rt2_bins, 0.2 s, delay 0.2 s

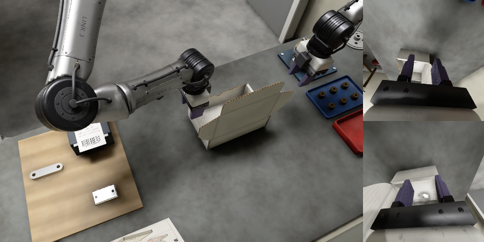R 272 -117 114, 0 1 -100, -100 1 0, 50. L 334 212 161, 0 -18 -98, 100 -1 0, 40. Base. Camera 715 -378 866, -46 24 -85, 43 90 2

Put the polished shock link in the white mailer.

0 125 90 130 128 128 128 119 128 128 128 128 128 128 146 128 128 128
